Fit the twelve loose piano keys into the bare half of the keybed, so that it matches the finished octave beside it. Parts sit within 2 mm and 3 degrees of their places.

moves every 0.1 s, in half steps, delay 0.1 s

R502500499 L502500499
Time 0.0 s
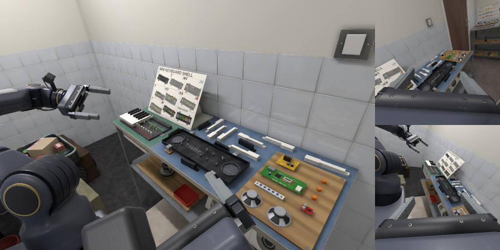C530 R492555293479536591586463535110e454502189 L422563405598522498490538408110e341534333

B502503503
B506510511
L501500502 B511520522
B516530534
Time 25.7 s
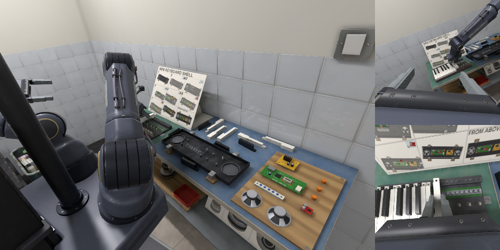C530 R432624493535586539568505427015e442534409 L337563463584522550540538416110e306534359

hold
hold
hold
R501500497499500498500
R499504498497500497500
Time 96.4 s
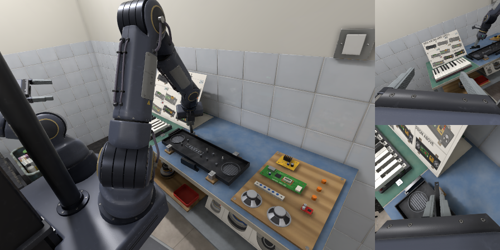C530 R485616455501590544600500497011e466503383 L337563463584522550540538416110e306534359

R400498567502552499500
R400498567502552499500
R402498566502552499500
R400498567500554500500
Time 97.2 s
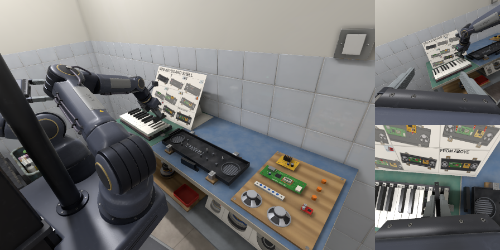C530 R447617481531589533575499434011e402542391 L336563463584522550540538416110e306534359

R463522521501522502500
R488520508
hold
R501504497
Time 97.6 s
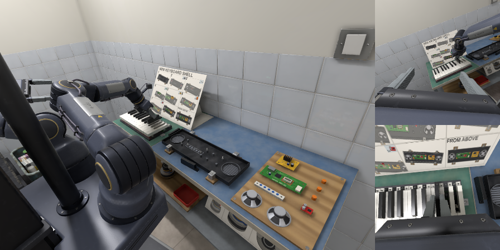C530 R443621484533589531568499427011e401549393 L337563463584522550540538416110e306534359

R501500497
hold
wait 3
R503498497
hold
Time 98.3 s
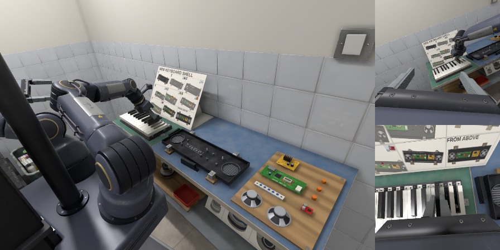C530 R443621484533589531568500427011e401549393 L337563463584522550540538416110e306534359

hold
hold
R502502499
R502506499
R499510498502500499500
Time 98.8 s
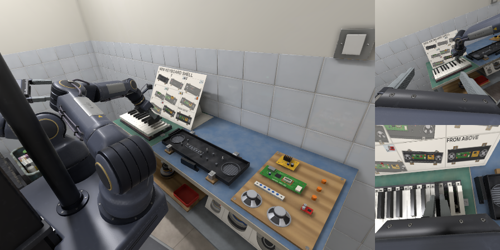C530 R443621484533589531568500427011e401549394 L337563463584522550540538416110e306534359

R499510498
R499510498
R502512499
R502516499
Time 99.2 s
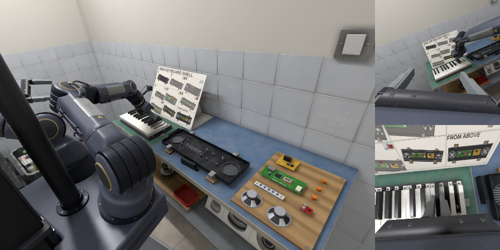C530 R443624484534589531568500427011e400551393 L337563463584522550540538416110e306534359

R502512499
R501510497
R501510497
R502508499500500500510
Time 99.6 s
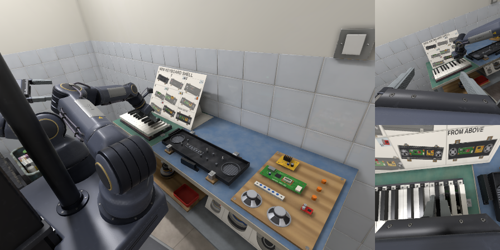C530 R443626484533589531568500427011e400552394 L337563463584522550540538416110e306534359

R502504499500500500505
hold
hold
hold
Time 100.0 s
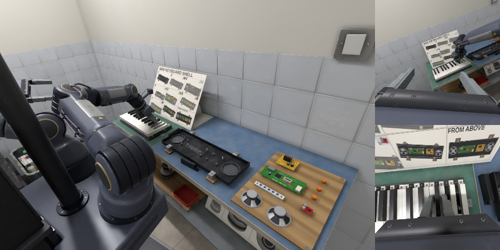C530 R443627484534589531568500427016e400553394 L337563463584522550540538416110e306534359

hold
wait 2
R501478497
R503460497500504500500
R516458486497522503500
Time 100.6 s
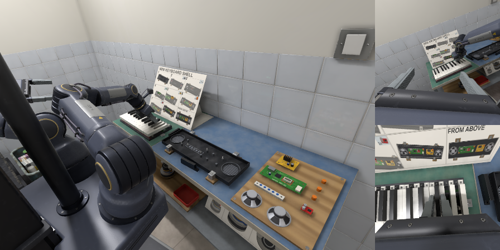C530 R443624484534589531568500427016e400551393 L337563463584522550540538416110e306534359

R531472474494544508540
R544482468495560510540
R546492463493566511540
R546500461494568513540
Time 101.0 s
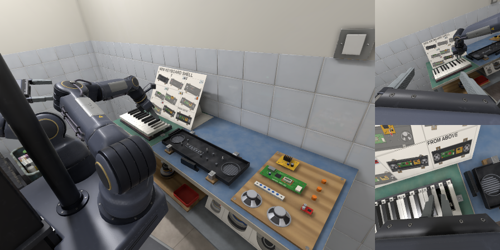C530 R449619479536592517542500409016e404551397 L337563463584522550540538416110e306534359

R546500463496568514540
R544500463500568513540
R544500463500568513540
R542504464503568514536
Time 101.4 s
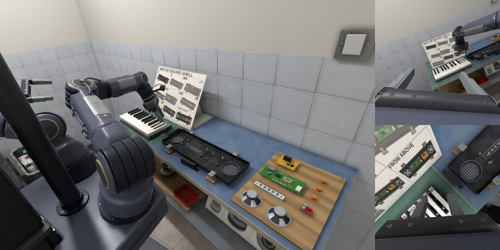C530 R459619470530595497488500401069e410551402 L337563463584522550540538416110e306534359

R543506466503568514500
R541512467505568513500
R540518469506564511500
R530526477505550509500
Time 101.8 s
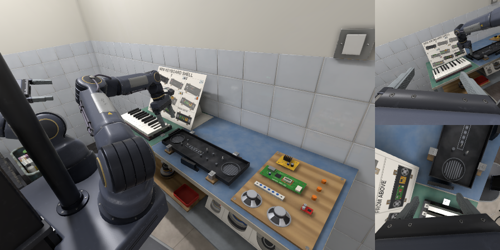C530 R468622464517598488443500418090e416550406 L337563463584522550540538416110e306534359

R520528485504534505500
R510522492503518503500
hold
R501500497
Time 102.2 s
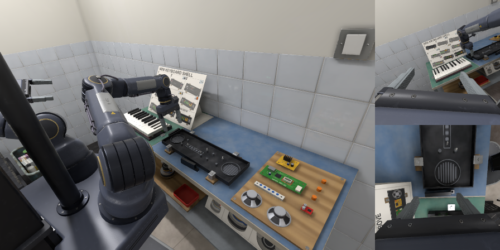C530 R470626462512598488430500428090e418551407 L337563463584522550540538416110e306534359

hold
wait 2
R501502497
R501506497
R501510497
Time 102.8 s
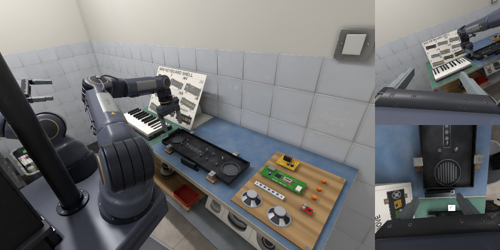C530 R470627462513598488431500428090e418552407 L337563463584522550540538416110e306534359

R503510497
R503510497
R501510497
R501512497
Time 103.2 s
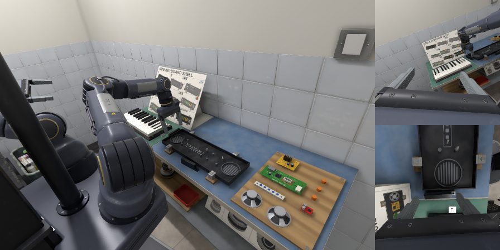C530 R471629462513598488431500428090e418553408 L337563463584522550540538416110e306534359

R501512497
R501510497
R501510497
R501512497
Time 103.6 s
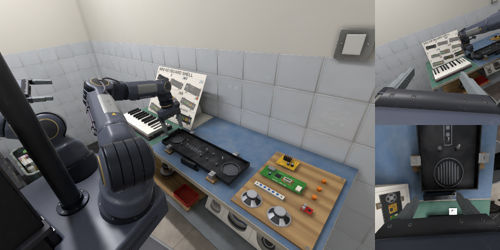C530 R471632462513599488431500428090e418554408 L337563463584522550540538416110e306534359

R501512497
R501510497
R501510497
R502506499
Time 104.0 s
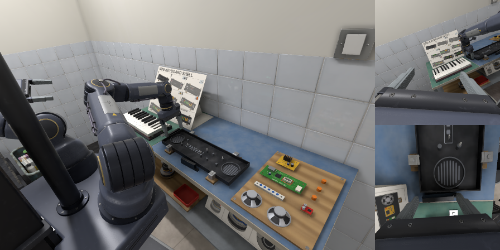C530 R471634462513598488431500428090e418555408 L337563463584522550540538416110e306534359

R502502499
hold
R501500497500500500460
R501500497500500500460
R501498497500500500460
hold
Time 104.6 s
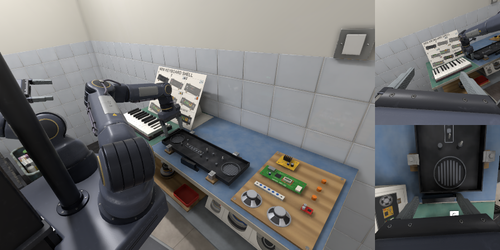C530 R471635462513598488431500428085e418556409 L337563463584522550540538416110e306534359

R499498498500500500460
R500498500500500500490
R500500500500500500490
R501500497500500500490
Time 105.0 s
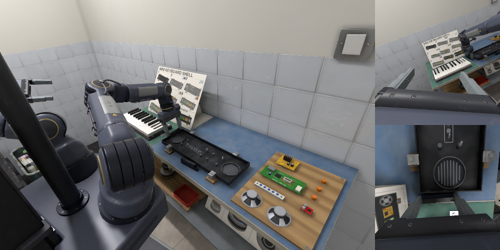C530 R471635462513598488431500428076e418556409 L337563463584522550540538416110e306534359

hold
R501498497
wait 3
R501480497
R500460500500496500500
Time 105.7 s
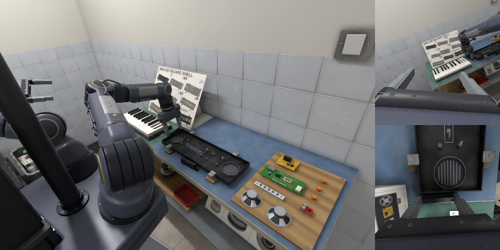C530 R471635462513598488431500428076e418555408 L337563463584522550540538416110e306534359

R497446503500478500500
R491446505500456500500
R488452508500440500500
R486466509500432500500
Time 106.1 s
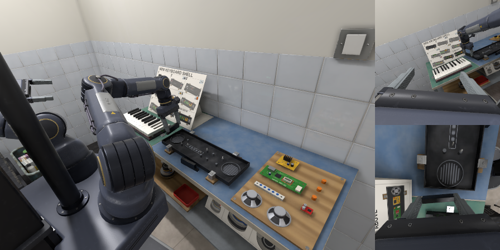C530 R470624463515598491447500415076e417548405 L337563463584522550540538416110e306534359

R484480510500432500500
R483486512500432500500
R482488515500430500500
R483490512500432500500
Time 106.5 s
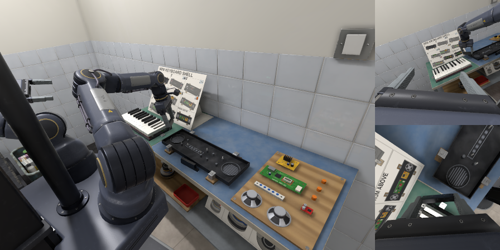C530 R466620466518598499494500400076e415543402 L337563463584522550540538416110e306534359

R483492512500432500500
R481494513500434500500
R481496513500432500500
R481496511500430500500
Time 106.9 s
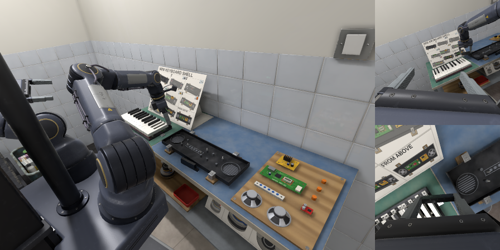C530 R462619469516598507541499409076e415538400 L337563463584522550540538416110e306534359

R481498511501432502500
R481498511501432502500
R481498513500430500500
R481498511500430500500
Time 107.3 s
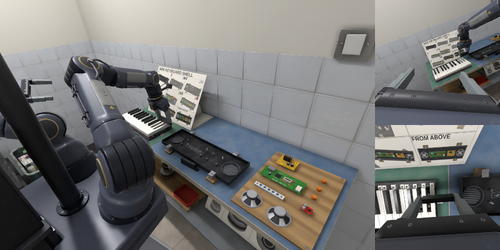C530 R458619471511599513580500439076e419532399 L337563463584522550540538416110e306534359

R479500512500432500500
R481500511501432502500
R480500509501430502500
R480500509501432502500
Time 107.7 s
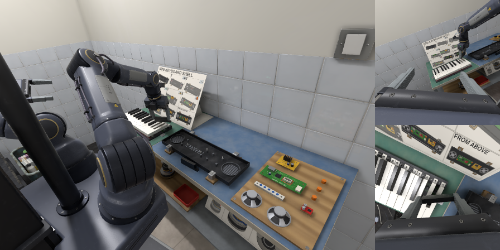C530 R454619474503599517599500484076e425528399 L337563463584522550540538416110e306534359

R480500509500432500500
R480500509500430500500
R480502509500432500500
R479504507501432502500
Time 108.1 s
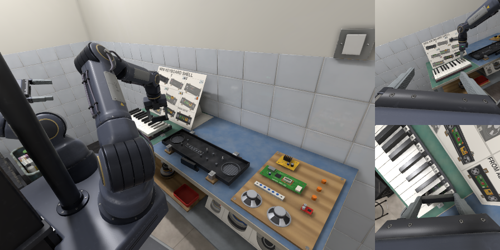C530 R449619476495599516594500533076e431526401 L337563463584522550540538416110e306534359

R481508507501440502500
R487510505500450500500
R492514501500470500500
R497514499
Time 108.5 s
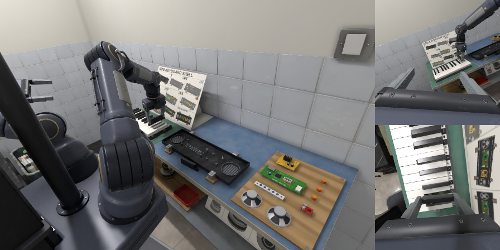C530 R446621478489599512574500567076e436527403 L337563463584522550540538416110e306534359

R501512497
R501504497500500500500
hold
hold
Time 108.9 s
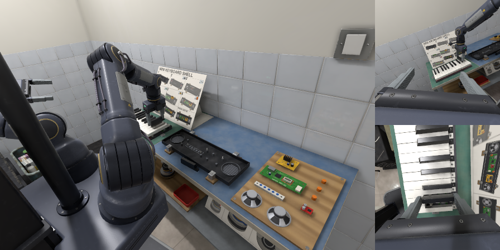C530 R445623478488599512573500569076e436528404 L337563463584522550540538416110e306534359

hold
hold
R504504499
R504508499502500499500
R502512499
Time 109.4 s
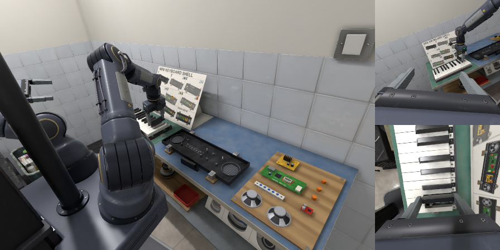C530 R446624478488599513573500569076e436528404 L337563463584522550540538416110e306534359

R499510498
R501510497
R501510497
R501510497
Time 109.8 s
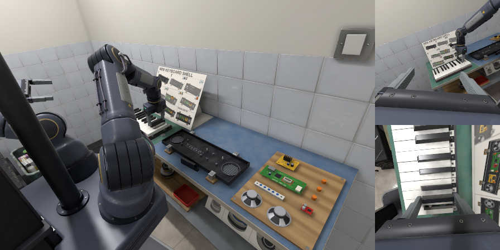C530 R446626478488598513573500569076e436529405 L337563463584522550540538416110e306534359

R501510497500500500510
R501508497500500500504
hold
hold
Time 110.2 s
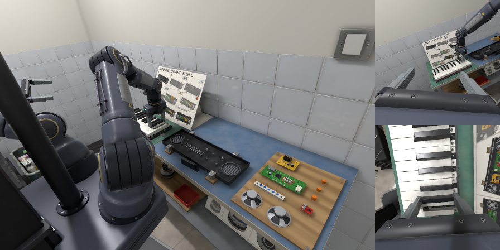C530 R446628478488598513573500568084e436530405 L337563463584522550540538416110e306534359

hold
hold
hold
hold
R502478499
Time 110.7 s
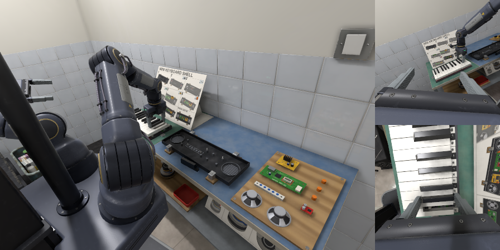C530 R446628478488599513573500569080e436530405 L337563463584522550540538416110e306534359

R504458494500504500500
R515454471499516498503
R531468443497530499500
R544482421497542497500
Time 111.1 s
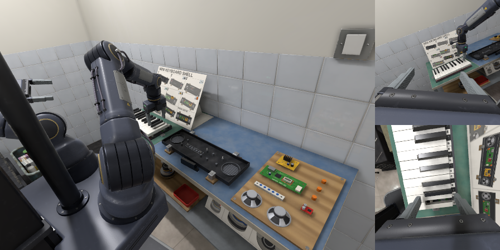C530 R449621472491599513580500560080e434523400 L337563463584522550540538416110e306534359

R552492412495548498505
R554498405493552498500
R556498404493552498500
R554500405493552498500
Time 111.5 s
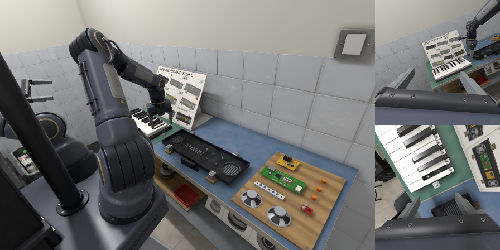C530 R460620454496599512596500528085e432515391 L337563463584522550540538416110e306534359

R552500408493550498504
R552500406493550498500
R553500403493550498500
R552500406494550500500
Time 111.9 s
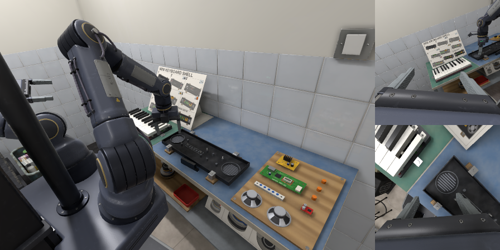C530 R470620435501600508600500492089e431510385 L337563463584522550540538416110e306534359

R554500405494552500500
R553500403494552502500
R552502406494550502500
R552510406492550503500
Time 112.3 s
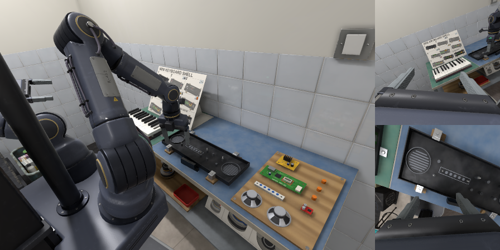C530 R481620415502600504590500457089e433507382 L337563463584522550540538416110e306534359

R548520413492548503500e525502517
R535528437496536501500e526508525
R522532460498522501500e524510526
R509522484
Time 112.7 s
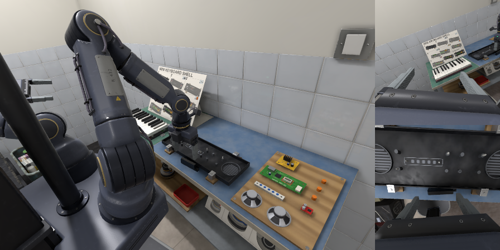C530 R488625402501600501576500434089e439507386 L337563463584522550540538416110e306534359

hold
hold
hold
hold
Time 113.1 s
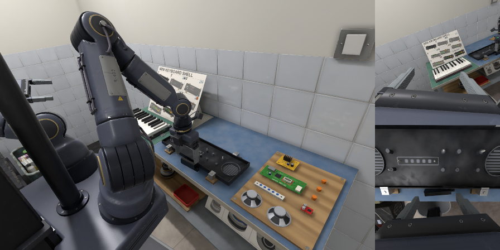C530 R488626401501600500575500434089e440508387 L337563463584522550540538416110e306534359

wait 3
R500504500
R500508500
R501510497
R501512497
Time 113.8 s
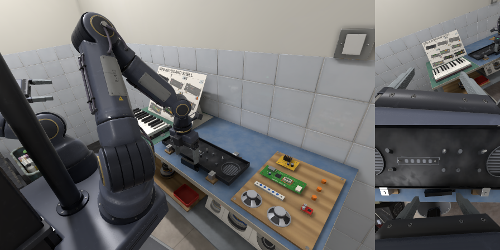C530 R488628401501600500575500434089e441508387 L337563463584522550540538416110e306534359

R501512497
R501512497
R501512497
R501512497499502503500
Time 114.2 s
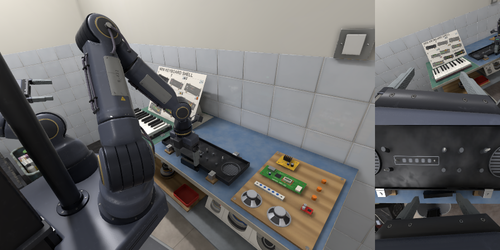C530 R488630401501600500575500434089e442509389 L337563463584522550540538416110e306534359

R500512500
R500510500500500500500
R502512499
R501512497
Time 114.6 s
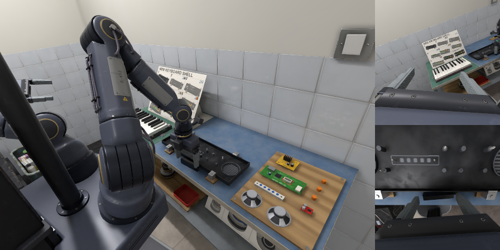C530 R488633401500600500575500434089e444511391 L337563463584522550540538416110e306534359

R501512497
R501510497
R502508499
hold
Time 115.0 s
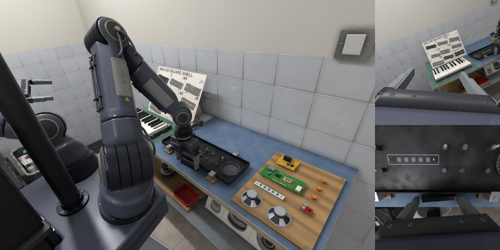C530 R488635401500600500575500434089e445512393 L337563463584522550540538416110e306534359

hold
R501500497500500500460
R501500497500500500460
R499500498500500500460
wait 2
R502500499500500500490
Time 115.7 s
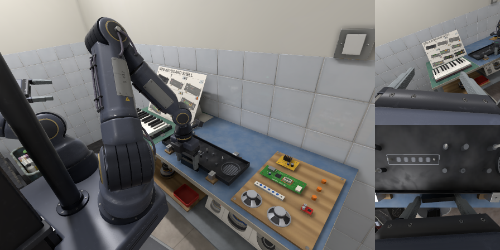C530 R488635401500600500575500434076e445512393 L337563463584522550540538416110e306534359

R502500499501500502490
R502500499501500502490
hold
hold
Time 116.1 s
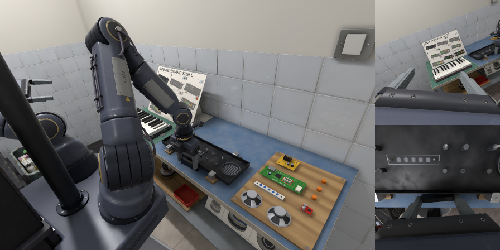C530 R488635401500600500575500434076e446512393 L337563463584522550540538416110e306534359

hold
hold
R501480497
R500460500502498499500
R493440515502490499500
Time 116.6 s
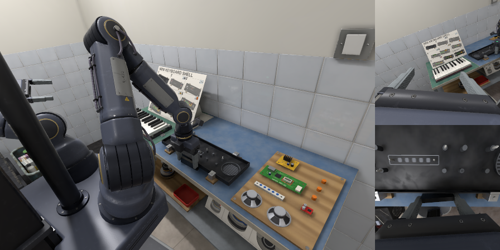C530 R488631401500600500575500434076e443510390 L337563463584522550540538416110e306534359

R483434536500478500500
R469442562498462501500
R458462580500450500500
R451480596500444500500
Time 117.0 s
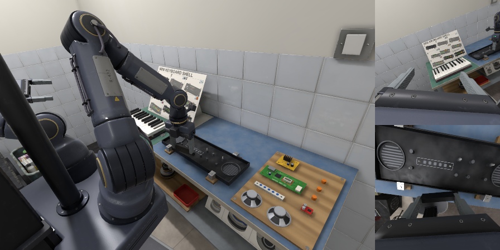C530 R482620413500600500589500454076e434507383 L336563463584522550540538416110e306534359

R449492596500442500500
R449498596501442502500
R450500598501442502500
R451500597501442502500
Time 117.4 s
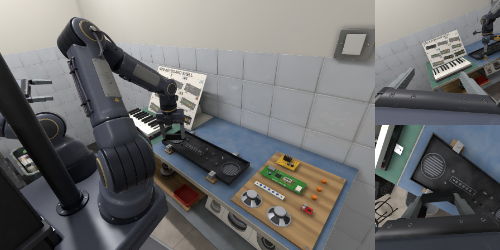C530 R471619433500600499600500494076e431512387 L337563463584522550540538416110e306534359

R451500596503442501500
R449498596503442501500
R448498599502442499500
R450500598500442500500e496548544
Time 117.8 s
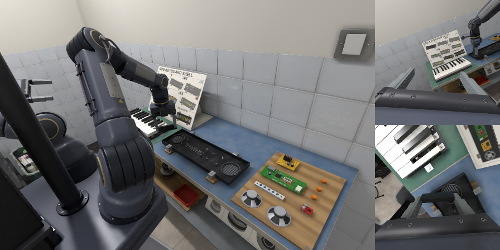C530 R461619454500600500593500536076e431518394 L337563463584522550540538416110e306534359

R452502593501444502500e488558544
R458510580501450502500e491558541
R467518562503462501500
R483520536503478501500
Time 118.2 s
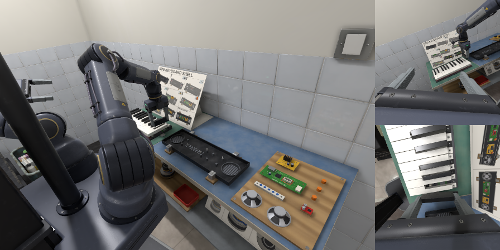C530 R452621471500600499575500566076e430529403 L337563463584522550540538416110e306534359

R494518513
hold
R501502497
hold
